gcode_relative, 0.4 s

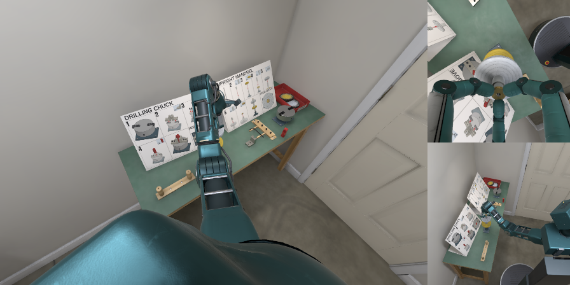R 452 441 262, 0 0 -100, -97 -26 0, 18, tips 0 -17 135, 14 8 135, -16 9 136. Base. Head 46 52. Camera 82 54 825, 42 44 -79, 72 -69 0

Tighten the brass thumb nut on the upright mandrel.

G91 G1 X0.5 Y1.0 Z-0.4 A0.4 B0.2 C-44.0 S3.1
M100 (thumb) 0.0 1.5 -1.3
M100 (index) -2.0 -1.0 -2.3
M100 (middle) 1.1 -1.0 -1.2
